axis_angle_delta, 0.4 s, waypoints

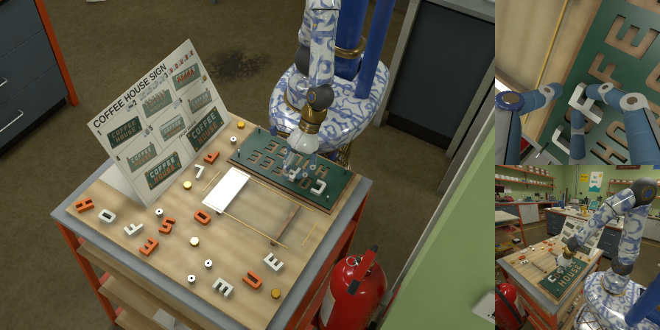R 397 125 55, 41 -4 -91, -91 10 -41, 32, tips 0 -29 146, 19 10 147, -19 11 146. Base. Camera 1217 479 1209, -53 -32 -79, -54 84 1

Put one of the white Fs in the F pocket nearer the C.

position: 0.0 0.0 -0.9; rotation: -0.12 0.51 0.85 0.4; gripper: 1.7; thumb: 0.0 0.0 0.0; index: -0.9 -0.1 -0.2; middle: 0.9 -0.1 -0.3
base: 0.0 0.0 0.0
